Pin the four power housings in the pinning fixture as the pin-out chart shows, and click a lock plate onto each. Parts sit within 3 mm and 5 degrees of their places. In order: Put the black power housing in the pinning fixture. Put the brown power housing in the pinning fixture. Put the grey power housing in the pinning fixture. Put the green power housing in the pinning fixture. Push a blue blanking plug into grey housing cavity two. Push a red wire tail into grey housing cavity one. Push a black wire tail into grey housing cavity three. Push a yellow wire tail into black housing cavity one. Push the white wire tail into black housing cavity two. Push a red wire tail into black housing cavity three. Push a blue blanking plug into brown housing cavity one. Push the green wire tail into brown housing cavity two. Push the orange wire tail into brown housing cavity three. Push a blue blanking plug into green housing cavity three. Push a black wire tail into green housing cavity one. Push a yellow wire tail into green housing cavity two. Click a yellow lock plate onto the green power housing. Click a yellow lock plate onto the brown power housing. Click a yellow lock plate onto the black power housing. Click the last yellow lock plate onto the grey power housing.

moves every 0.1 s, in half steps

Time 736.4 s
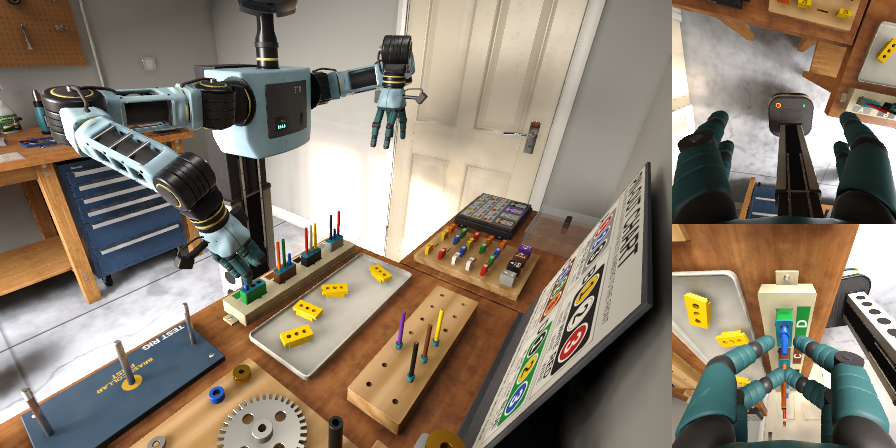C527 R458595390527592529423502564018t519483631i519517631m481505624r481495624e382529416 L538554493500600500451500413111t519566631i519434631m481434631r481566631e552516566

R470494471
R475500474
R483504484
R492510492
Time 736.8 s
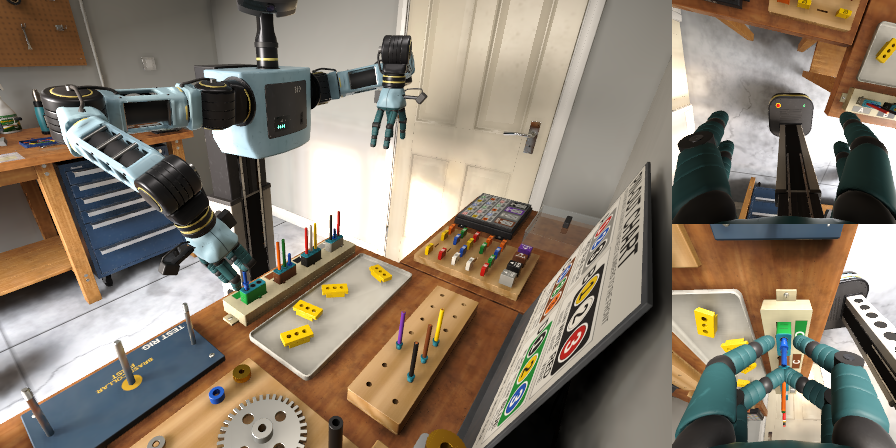C527 R455595386527592530423502564018t519483631i519517631m481505624r481495624e381528416 L538554493500600500451500413111t519566631i519434631m481434631r481566631e552516566

R496514499
R500516502
R502518502
R502522502
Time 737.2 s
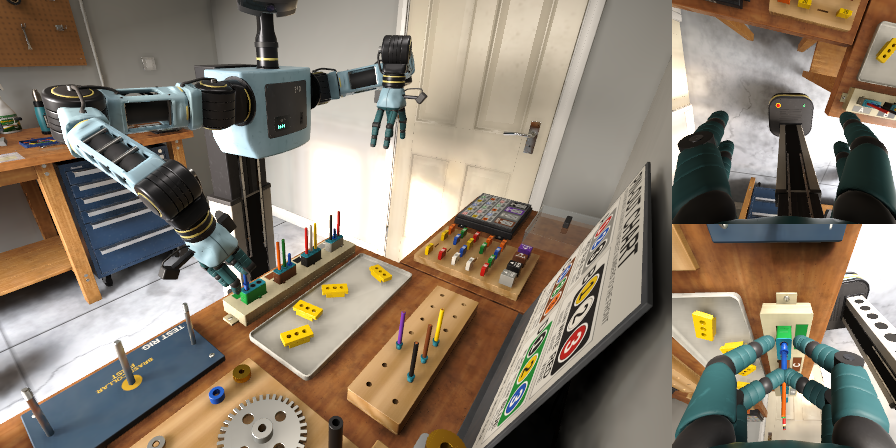C527 R455597385527592530423502564018t519483631i519517631m481505623r481495623e382528416 L538554493500600500451500413111t519566631i519434631m481434631r481566631e552516566

R500524502
R498528502
R500528502m500482488
R500524502
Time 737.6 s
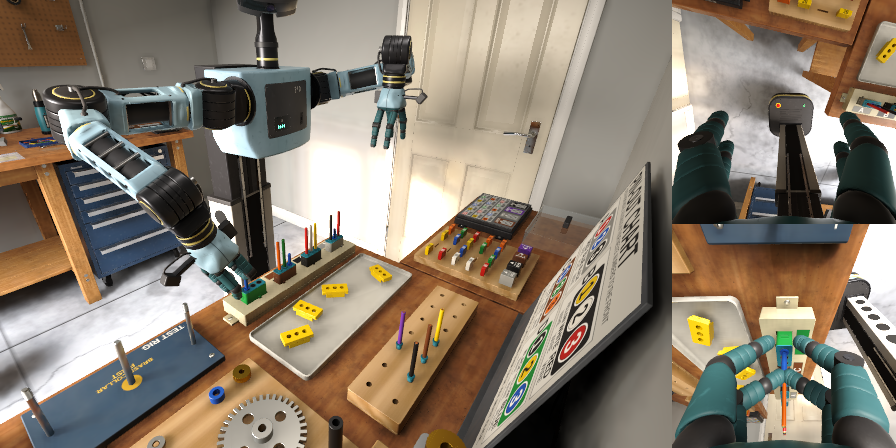C527 R455600385527592530423502564018t519483631i519517631m481505623r481495623e382529415 L538554493500600500451500413111t519566631i519434631m481434631r481566631e552516566

hold
hold
hold
hold
R511482496500504500500t500499500i500501500m500514509r500486509
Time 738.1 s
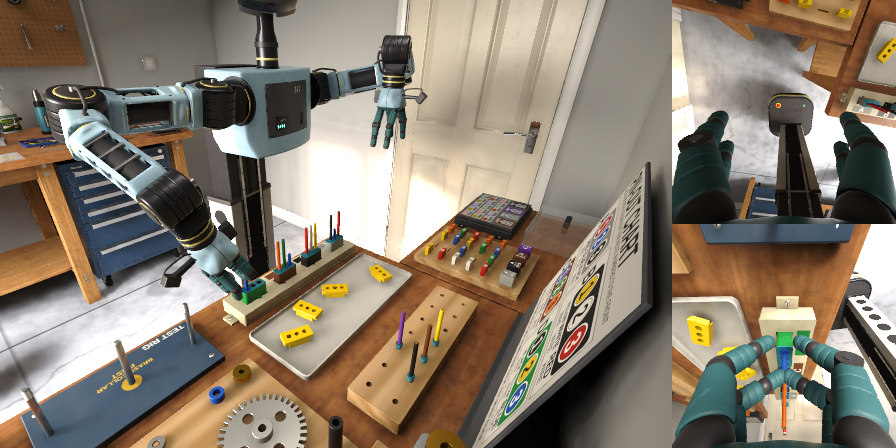C527 R455600385527591530423502564018t519483631i519517631m481505623r481495623e383529415 L538554493500600500451500413111t519566631i519434631m481434631r481566631e552516566

R530452486500514500500m500515509r500485509e508508492
R569438464502532498500
R606436446503548495500t500499500i500501500m500509504r500492503
R634448432506562493500m500503501
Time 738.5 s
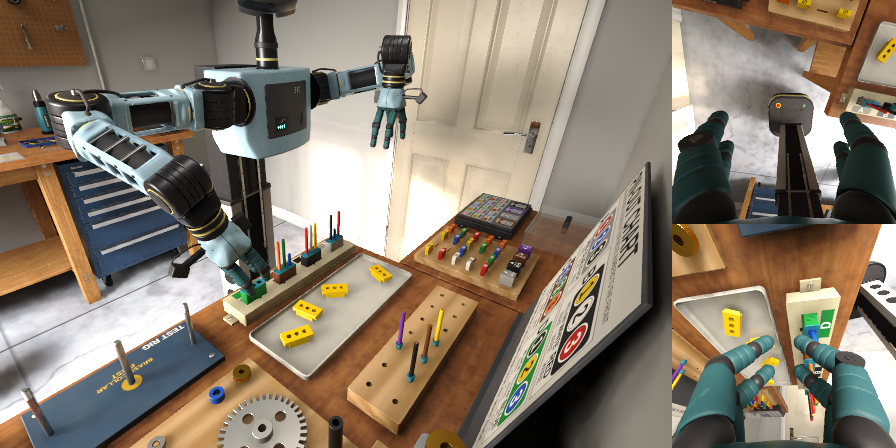C527 R466592379533591526435502576020t519482631i519518631m481519631r481481631e386530412 L538554493500600500451500413111t519566631i519434631m481434631r481566631e552516566

R650458425506570491500r500499500
R655464420507574489500
R658468418505576489500
R658468416503576488500m500499500r500501500
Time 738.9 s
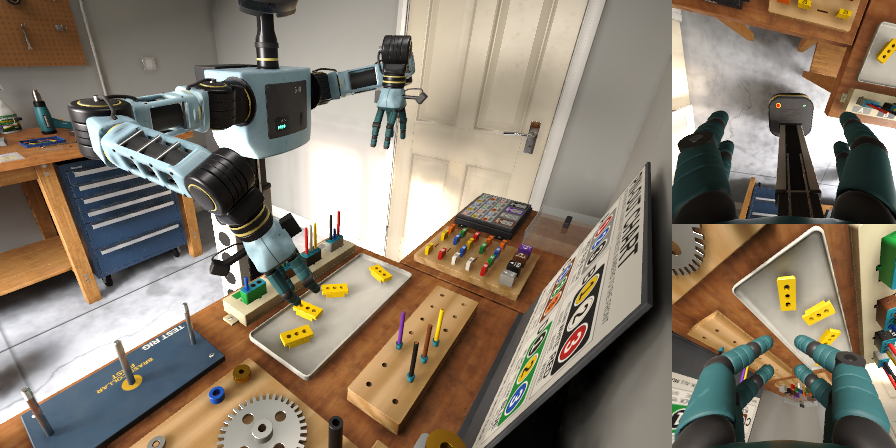C527 R490587366545588515468500595021t519481631i519519631m481519631r481481631e401531403 L538554493500600500451500413111t519566631i519434631m481434631r481566631e552516566

R658468418503576486500
R658466418501576486500e625502471
R658466418499578485500e636494479
R654468417497576487500e645494493
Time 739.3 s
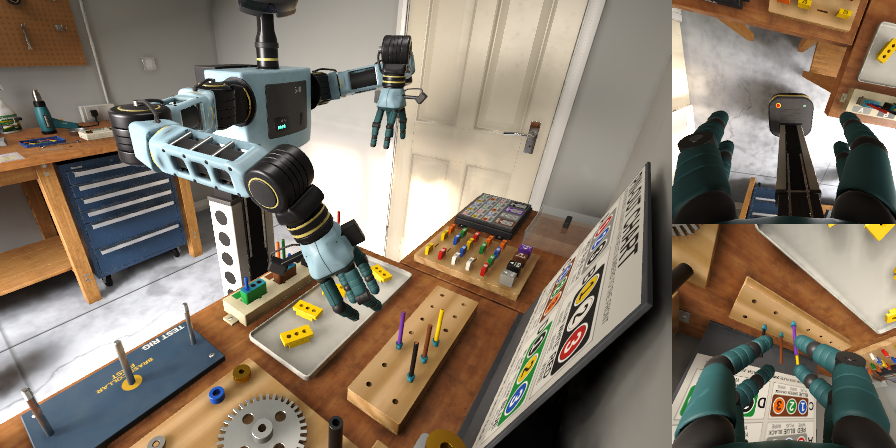C527 R515582352552585496508499600021t519481631i519519631m481519631r481481631e420532398 L538554493500600500451500413111t519566631i519434631m481434631r481566631e552516566

R644476424497572487500e649494503
R614504441496558491500e626508514
R578530462495540493500e597514514
R541536481
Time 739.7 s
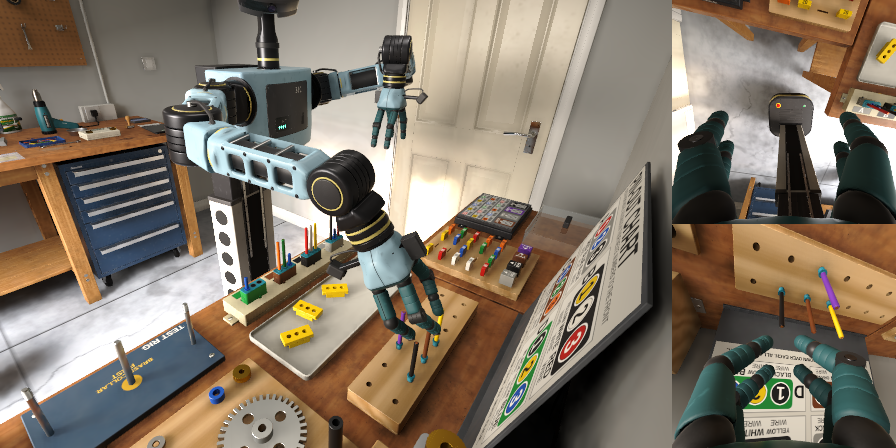C527 R532583342552583480537499593021t519481631i519519631m481518631r481481631e440532399 L538554493500600500451500413111t519566631i519434631m481434631r481566631e552516566

hold
hold
R500502502498502500500
R499498504498502500500
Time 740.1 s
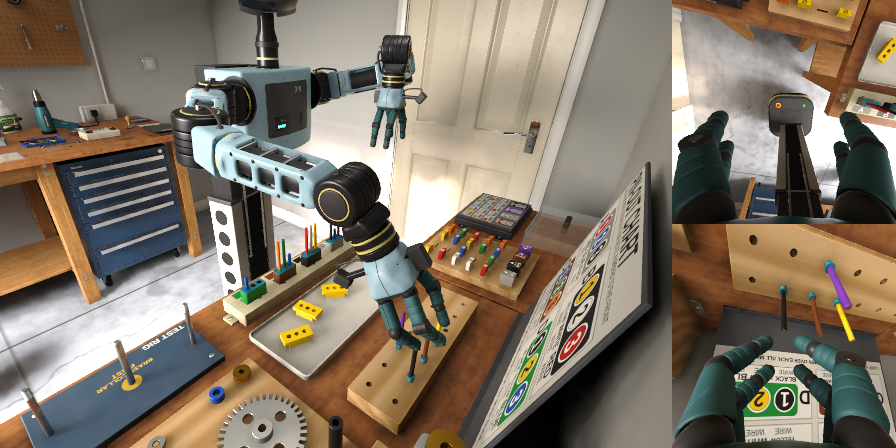C527 R534586341553582478539500592021t519481631i519519631m481518631r481481631e443533400 L538554493500600500451500413111t519566631i519434631m481434631r481566631e552516566

hold
hold
hold
R497514503
R497530503
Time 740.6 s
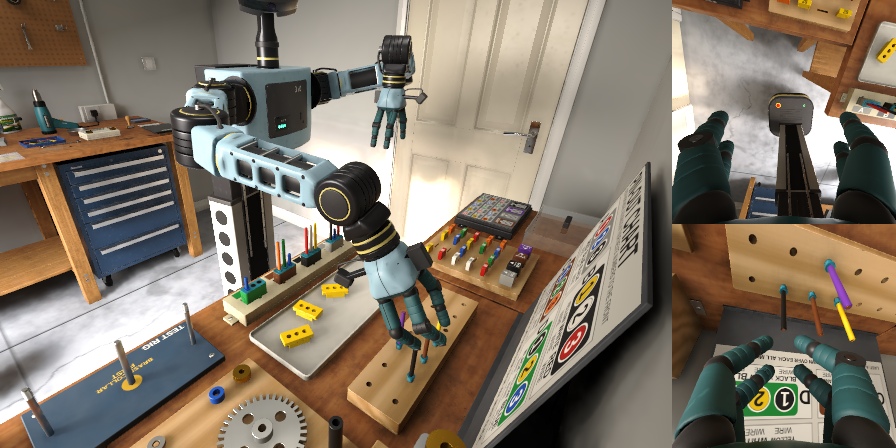C527 R534586341553582477540500592021t519481631i519519631m481518631r481481631e443534400 L538554493500600500452500413111t519566631i519434631m481434631r481566631e552516566

R497544503
R497546503
R497534503
R499518504
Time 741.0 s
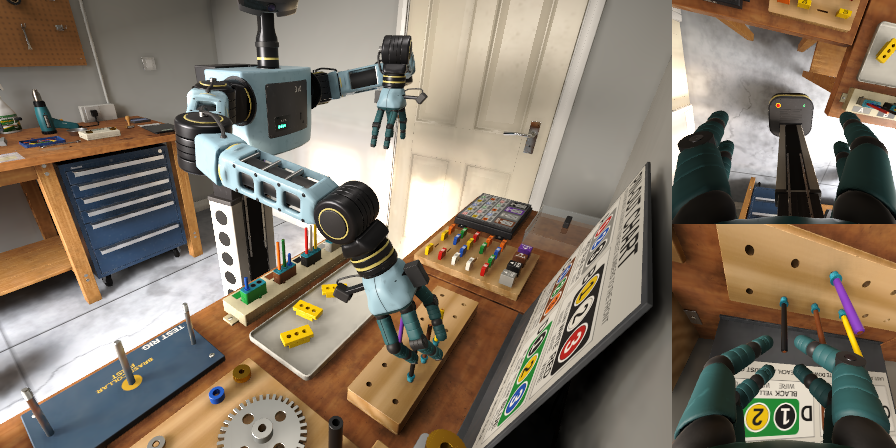C527 R533593341552582477540500592021t519481631i519519631m481518631r481481631e444536400 L538554493500600500451500413111t519566631i519434631m481434631r481566631e552516566

hold
hold
hold
Rt500508500i500492500m500492500r500508500
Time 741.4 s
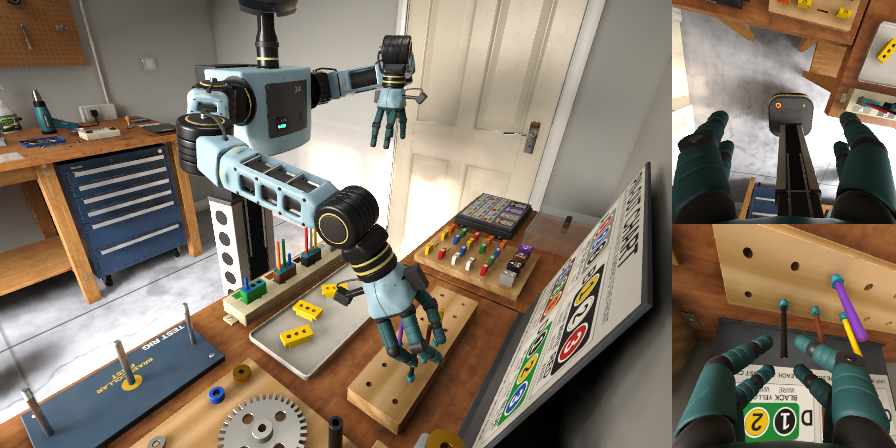C527 R534594341553582477540500592021t519481631i519518631m481518631r481482631e444537400 L538554493500600500451500413111t519566631i519434631m481434631r481566631e552516566

Rt500511500i500489500m500475489r500525489
Rm500475489
Rm500480489r500520489
Rt500503499i500496499m500484489r500516488
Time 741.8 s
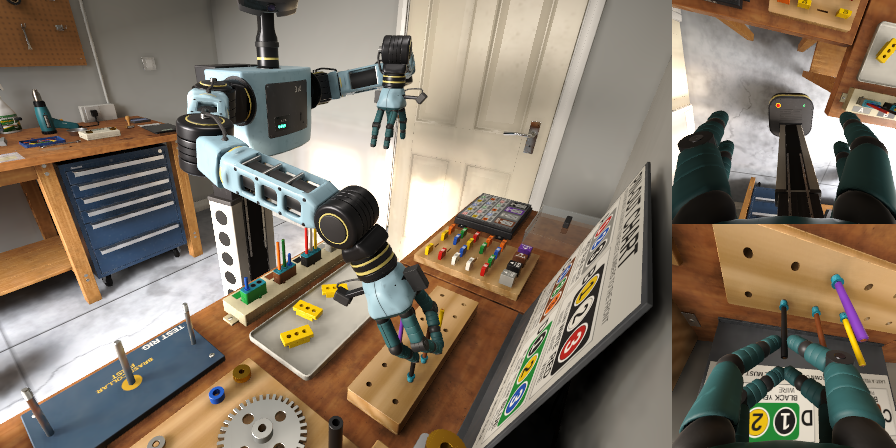C527 R534594341553582477540500592004t519490632i519511632m481505628r481495627e444537400 L538554493500600500451500413111t519566631i519434631m481434631r481566631e552516566

Rt500504498i500494498
Rt500505498i500492497
Rt500506497i500490496m500484488r500517488
Rt500506497i500488495r500517487
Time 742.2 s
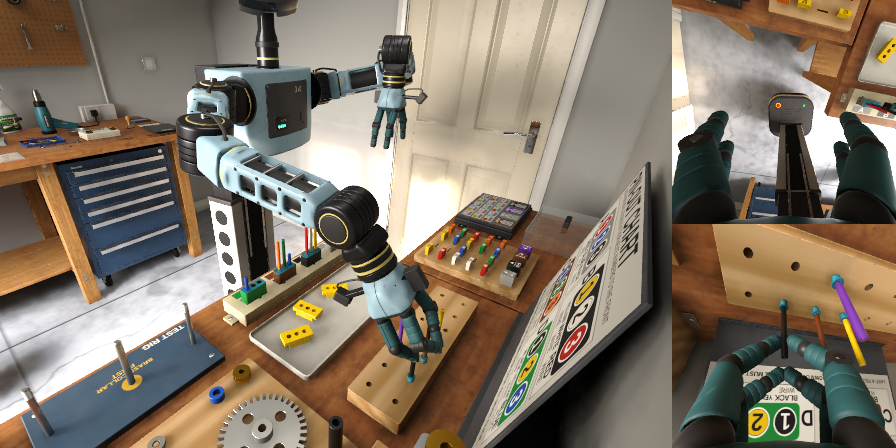C527 R534594341552582477540500592002t519491631i519510632m481505626r481495625e444537400 L538554493500600500451500413111t519566631i519434631m481434631r481566631e552516566

Rt500507497i500487494m500483488
hold
hold
R497486503
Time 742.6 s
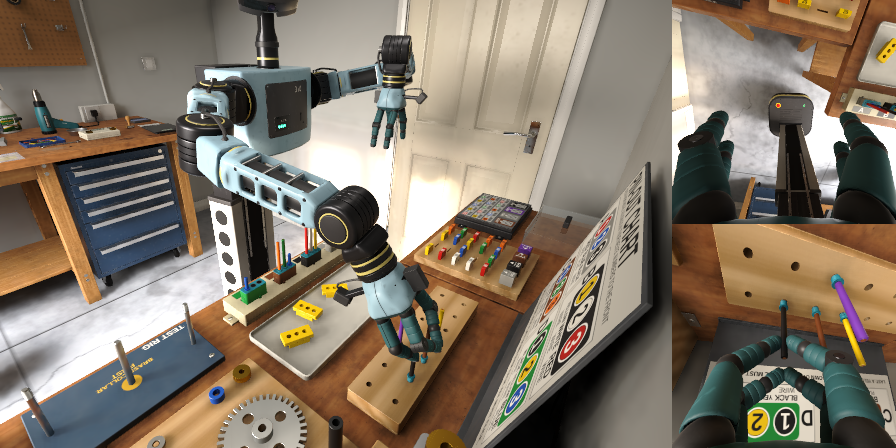C527 R534594341553582477540500592002t519491631i519509631m481505625r481495624e444537400 L538554493500600500451500413111t519566631i519434631m481434631r481566631e552516566

R497476503
R497460503
R499450504
R499440504
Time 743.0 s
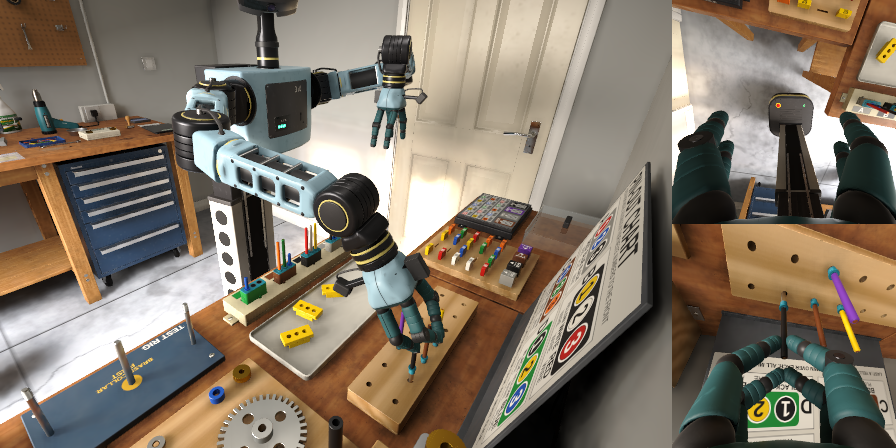C527 R533588341553582477540500592002t519491631i519509631m481505625r481495624e443535400 L538554493500600500451500413111t519566631i519434631m481434631r481566631e552516566

R497434505500498500500
R484438515500490500500
R467448528500480500500
R438462550500462500500
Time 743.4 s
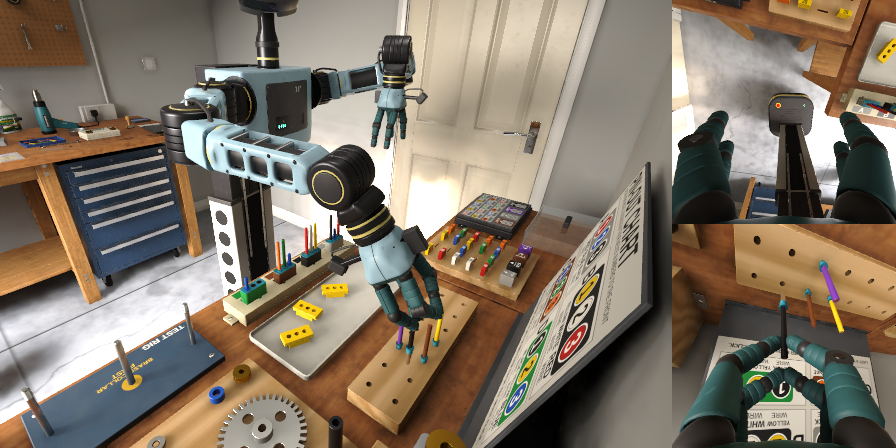C527 R531579343554582480534500594002t519491631i519509631m481505625r481495624e440532399 L538554493500600500451500413111t519566631i519434631m481434631r481566631e552516566

R411474568500446500500
R386484587500430500500
R369490600500420500500
R363490607502414500500
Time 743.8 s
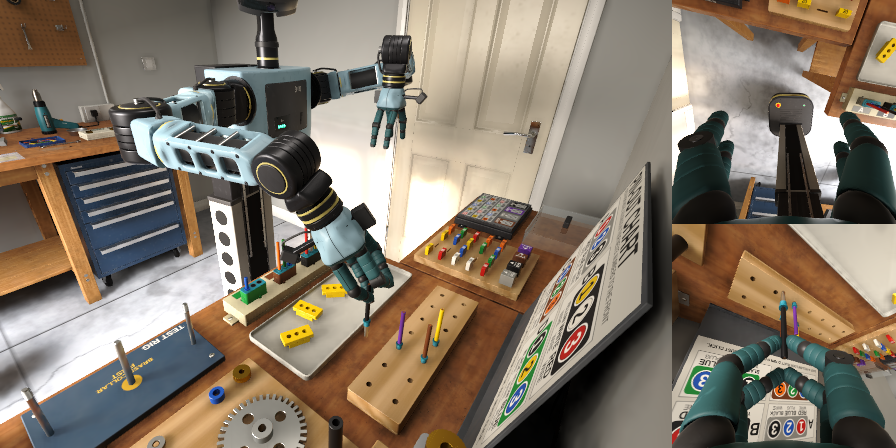C527 R514577356557582499500501600002t519491631i519509631m481505625r481495624e421531398 L538554493500600500451500413111t519566631i519434631m481434631r481566631e552516566

R361492610502412500500
R361492610502410500500
R359492608502410500500
R357492607502412500500
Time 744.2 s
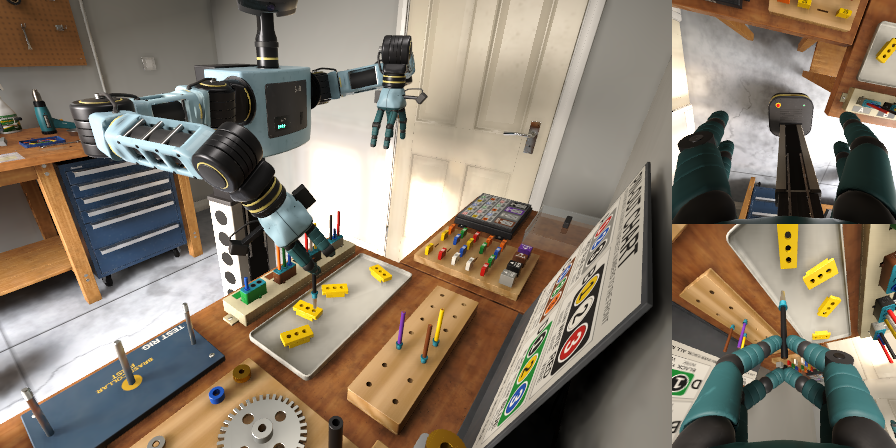C527 R492576373551582525455501589002t519491631i519509631m481505625r481495624e403530403 L538554493500600500451500413111t519566631i519434631m481434631r481566631e552516566

R360492606502414500500e420496537
R365496607504428501500e419500543
R376502606504446501500e417502551
R399512592504466501500
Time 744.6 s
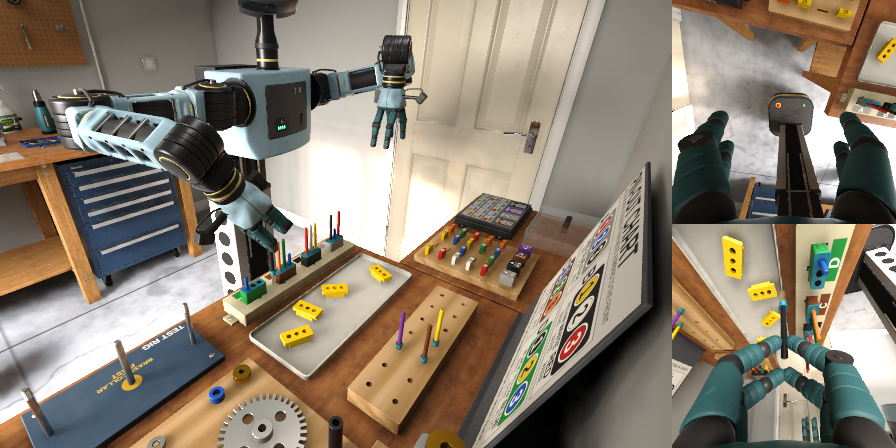C527 R472576389539582541426501568002t519491631i519509631m481505625r481495624e389530410 L538554493500600500451500413111t519566631i519434631m481434631r481566631e552516566

R424520573
R455520547
hold
hold
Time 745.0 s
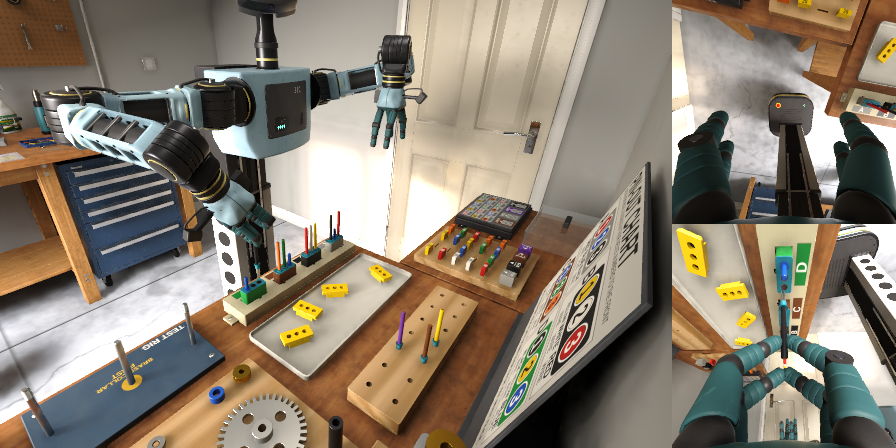C527 R464578397537582544423500564002t519491631i519509631m481505625r481495624e381529416 L538554493500600500451500413111t519566631i519434631m481434631r481566631e552516566

R497502505
hold
hold
hold
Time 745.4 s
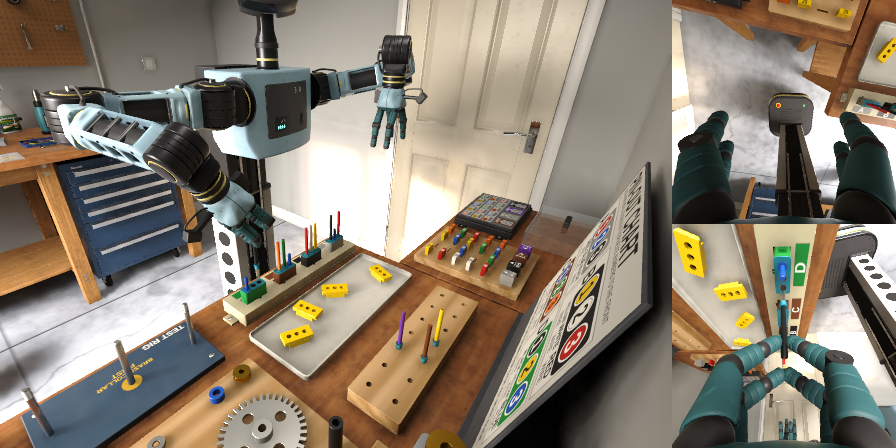C527 R464579397536582545423500563002t519491631i519509631m481505625r481495624e381529416 L538554493500600500451500413111t519566631i519434631m481434631r481566631e552516566

R499502504500500502500
R502508502
R502512502501500504500
R500514502
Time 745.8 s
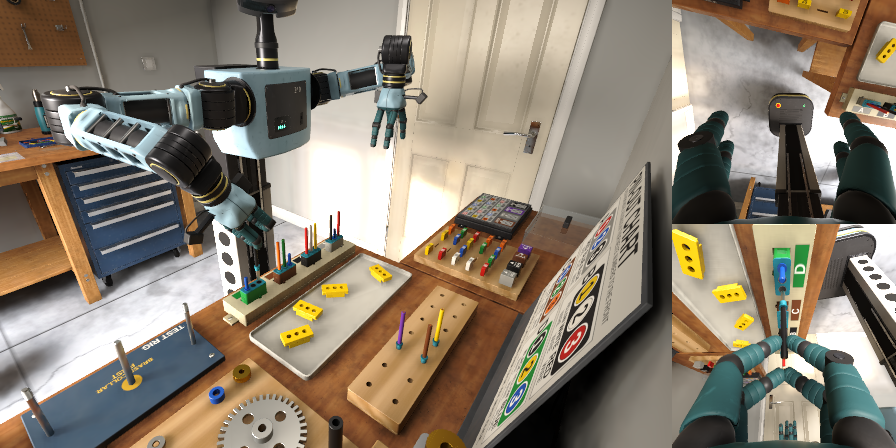C527 R464580397535582545423499563002t519491631i519509631m481505625r481495624e382529416 L538554493500600500451500413111t519566631i519434631m481434631r481566631e552516566

R500514502
R497514503
R499514504
R499514504
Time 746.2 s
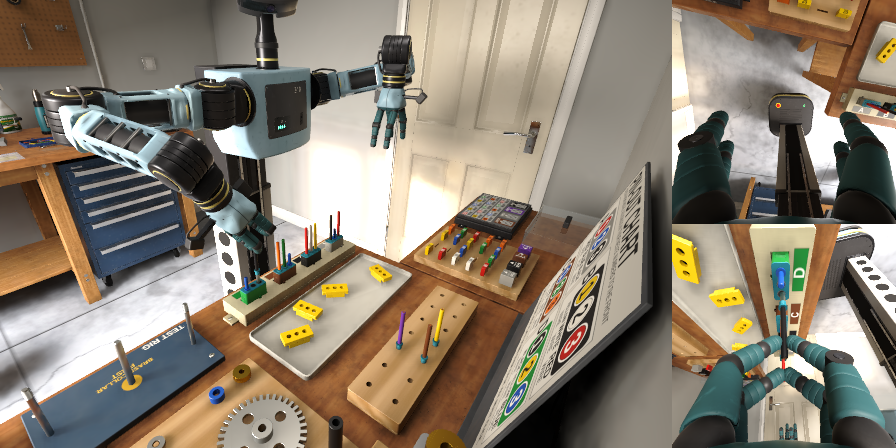C527 R464583397535582545423498563002t519491631i519509631m481505625r481495624e382529415 L538554493500600500451500413111t519566631i519434631m481434631r481566631e552516566

R500514502
R500514502
R500514502
R499514504
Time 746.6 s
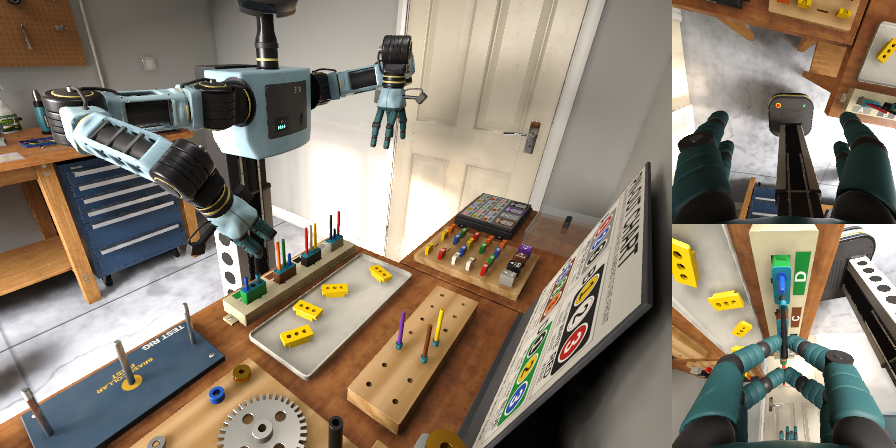C527 R464585397535582545423498563002t519491631i519509631m481505625r481495624e382529415 L538554493500600500451500413111t519566631i519434631m481434631r481566631e552516566

R499514504
R499514504
R500514502
hold
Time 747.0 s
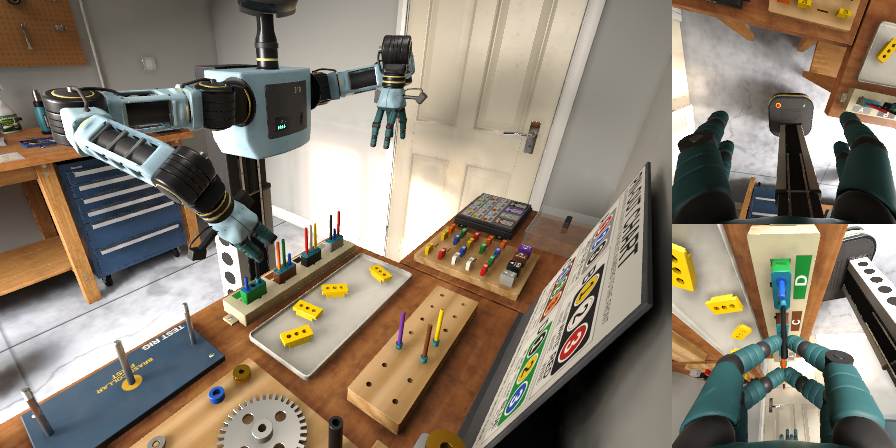C527 R464588397535582545423498563002t519491631i519509631m481505625r481495624e383529415 L538554493500600500451500413111t519566631i519434631m481434631r481566631e552516566

hold
R499502504
hold
hold
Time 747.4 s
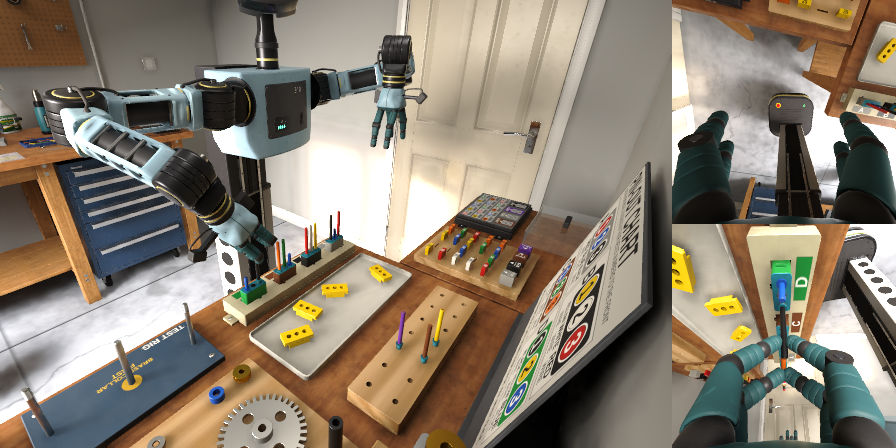C527 R464588397535582545423498563002t519491631i519509631m481505625r481495624e383529415 L538554493500600500451500413111t519566631i519434631m481434631r481566631e552516566

hold
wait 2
Rt500490500i500510500m500482487r500518486
Rt500484499i500513499
Rt500479498i500512498
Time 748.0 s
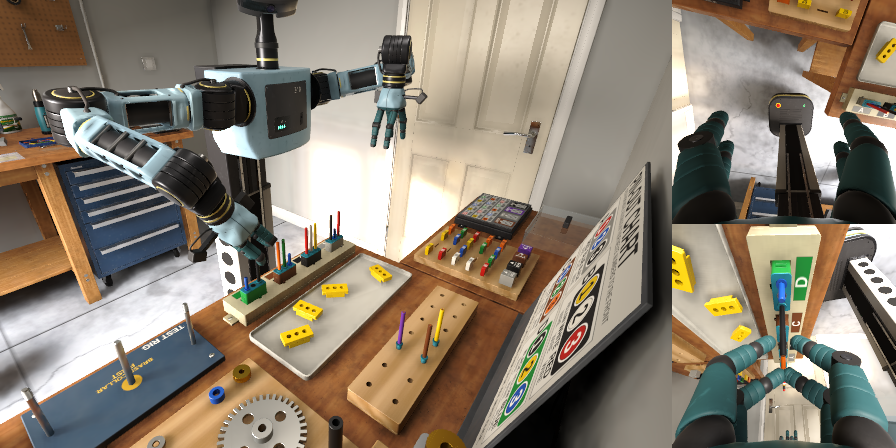C527 R464588397535582545423498563020t519481631i519517631m481505625r481495624e383529415 L538554493500600500451500413111t519566631i519434631m481434631r481566631e552516566

Rt500493500i500508500m500482487
Rt500504501i500500501
Rt500509501i500497501m500482487
Rt500507500i500496500
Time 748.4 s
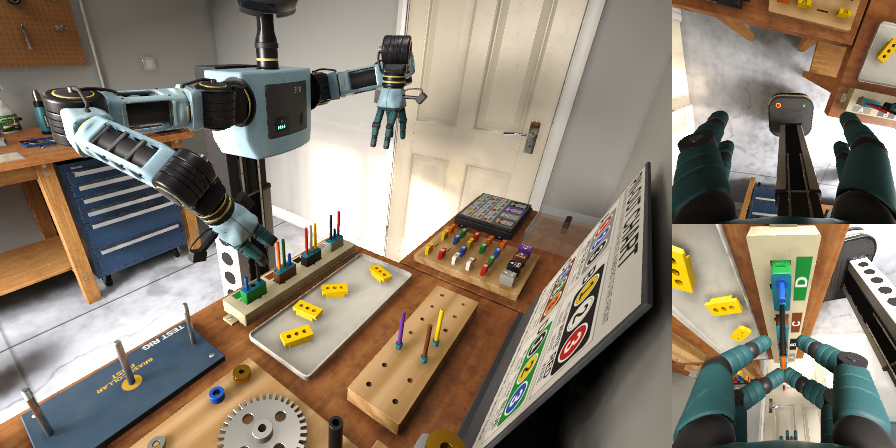C527 R464588397535582545423498563023t519481631i519519631m481505624r481495624e383529415 L538554493500600500451500413111t519566631i519434631m481434631r481566631e552516566

Rt500504500i500497500m500482487
hold
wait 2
R487498487
R475498474
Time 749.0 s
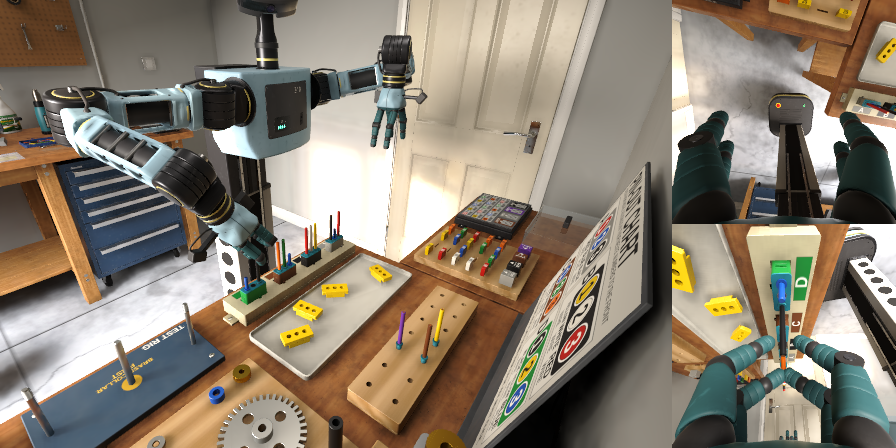C527 R464588397535582545423498563018t519483631i519517631m481505624r481495623e383529415 L538554493500600500451500413111t519566631i519434631m481434631r481566631e552516566

R472498469
R475500474
R485504484
R491510494
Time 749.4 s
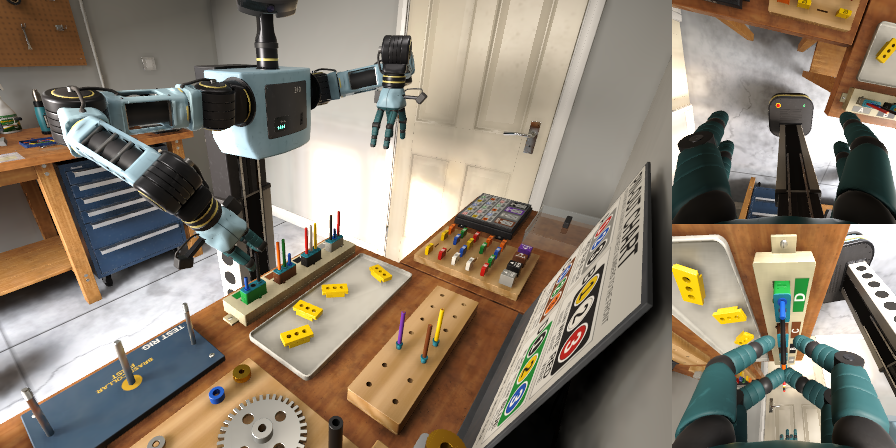C527 R460588392535582545423498563018t519483631i519517631m481505624r481495623e383529415 L538554493500600500451500413111t519566631i519434631m481434631r481566631e552516566

R496516499
R498520502
R500522502
R500524502m500482487r500518488
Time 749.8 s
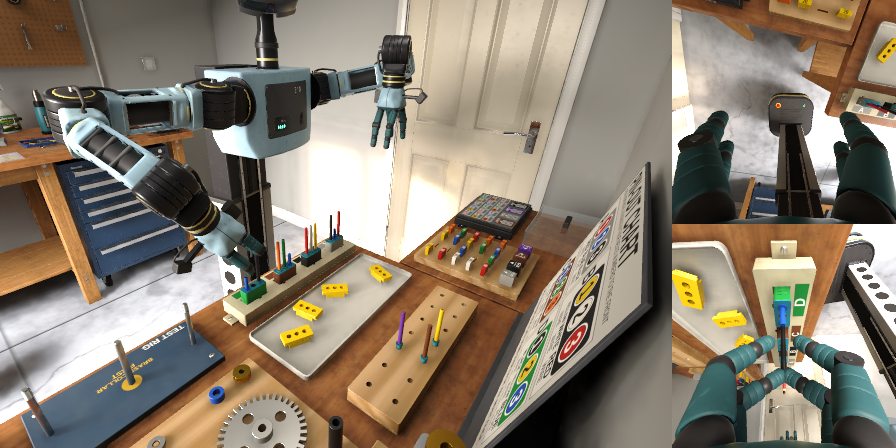C527 R460590392535582545423498563018t519483631i519517631m481505624r481495623e383529414 L538554493500600500451500413111t519566631i519434631m481434631r481566631e552516566

R500524502
hold
hold
hold
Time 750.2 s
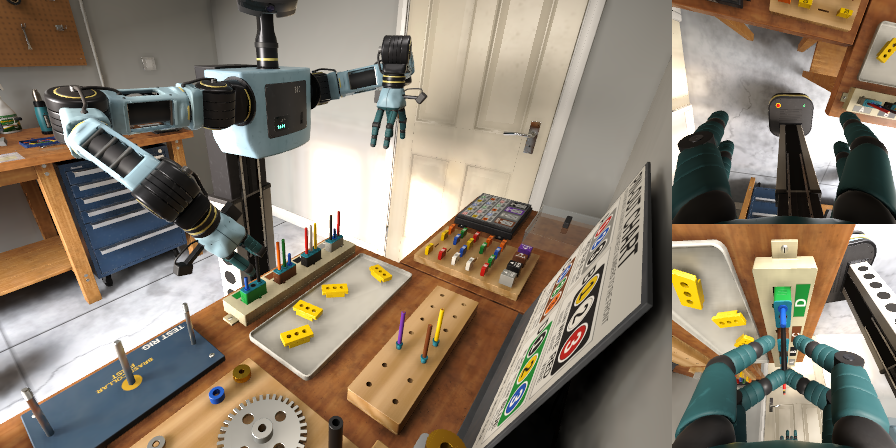C527 R460591392536581546423498563018t519483631i519517631m481505622r481495622e383529414 L538554494500600500451500413111t519566631i519434631m481434631r481566631e552516566

Rm500480485
hold
R500514500498502502500t500498500i500501500m500503504r500493507
R512488494498508502500m500514510r500485510e500506498
R533460489498518502500m500514509r500482510e503508497
R579448475498540502500i500501500m500515508r500483508
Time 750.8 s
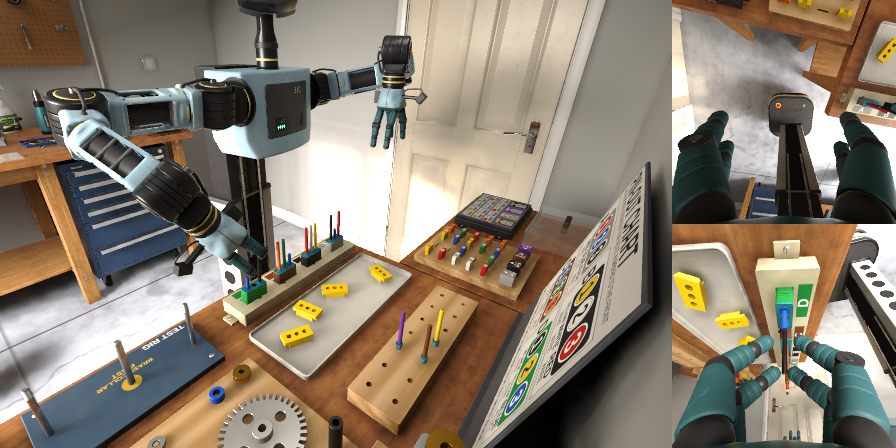C527 R462590391537582544425498566020t519482631i519518631m481514629r481485629e383530414 L538555493500600501451500413111t519566631i519434631m481434631r481566631e552516566

R619446463498562502500m500506503r500494503
R649462455498580500500m500501501r500501500
R665474449498590498500r500503499
R673482442498594498500
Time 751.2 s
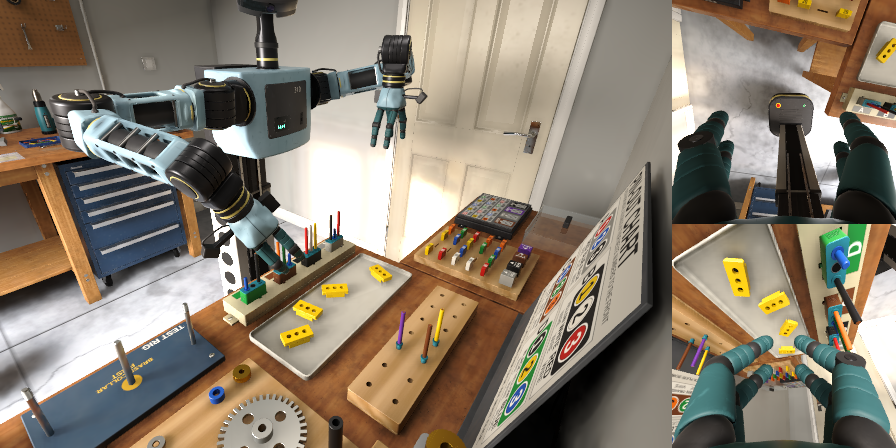C527 R482583383549583527453498588021t519481631i519519631m481520632r481480632e391530409 L538554493500600500451500413111t519566631i519434631m481434631r481566631e552516566

R676482439499596496500m500499499r500502499
R675484441499596496500
R677482441497598495500r500501500
R677482443497598497500e654508463
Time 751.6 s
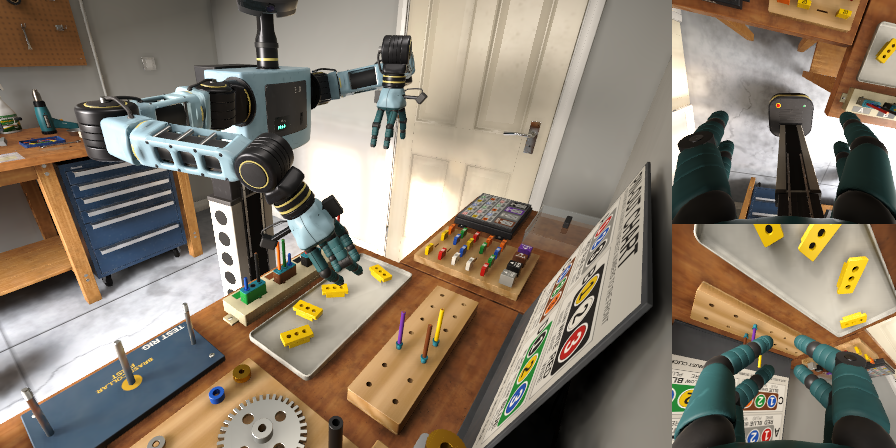C527 R509582373556583500502498600021t519481631i519519631m481519631r481481631e407532401 L538554493500600501451500413111t519566631i519434631m481434631r481566631e552516566

R677482441497598497500e678498474
R675484441495596497500
R664490444495592497500
R628514459494574499500
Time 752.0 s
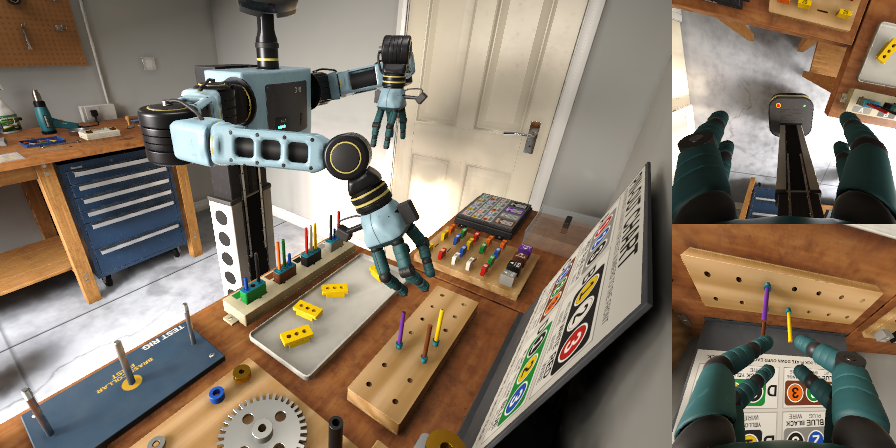C527 R536580362549583473550499586021t519481631i519519631m481519631r481481631e436532398 L538554493500600501451500413111t519566631i519434631m481434631r481566631e552516566

R586536474494552499500
R543538489
hold
hold
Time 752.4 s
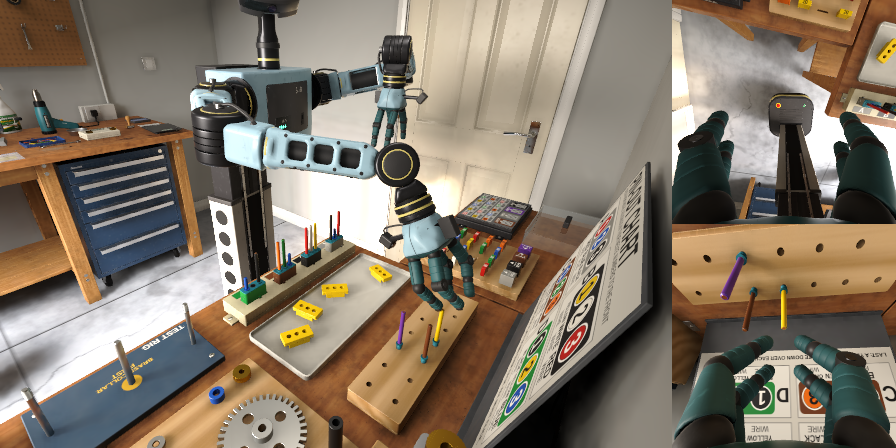C527 R547585359541582461568500573021t519481631i519519631m481519631r481481631e451533402 L538554493500600500451500413111t519566631i519434631m481434631r481566631e552516566

hold
hold
R500500502
R500502502
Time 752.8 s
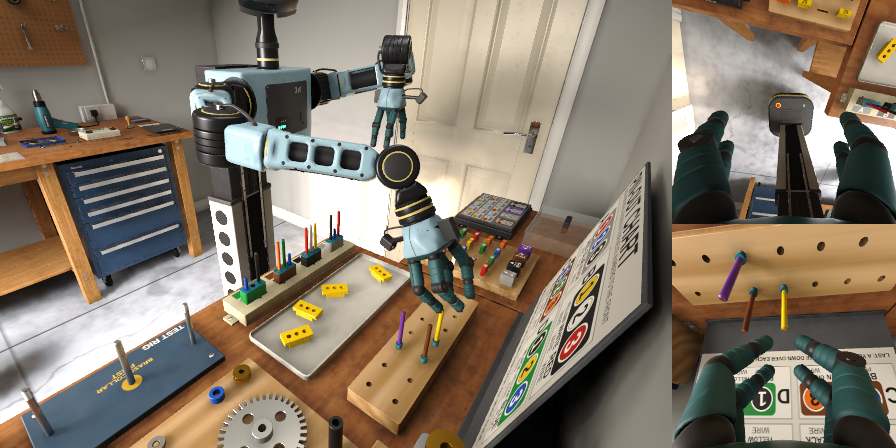C527 R547585358541582461569500573021t519481631i519519631m481519631r481481631e451534402 L538554493500600500451500413111t519566631i519434631m481434631r481566631e552516566

R500516502
R499532504500500498500
R499544504
R499548504
